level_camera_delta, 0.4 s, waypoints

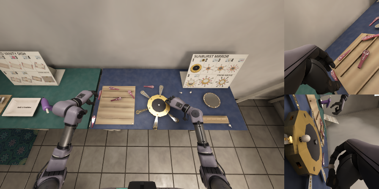R 222 729 281, -19 66 73, -92 -37 11, 1, tips 15 35 107, 22 56 109, 5 45 63, -12 43 56, -28 40 51. L -350 652 252, 3 99 14, -26 14 -96, 34, tips 15 -22 125, 23 -72 125, 5 -71 125, -11 -40 66, -27 -38 59. Base. Head 0 66. Camera 786, 0 91 41, 100 0 0

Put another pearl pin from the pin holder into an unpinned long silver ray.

R497521500500494495499t504513494i499486491m500500500r500500500l500500500 L500500500500500500501t500501500i500500500m500500500r500500500l500500499
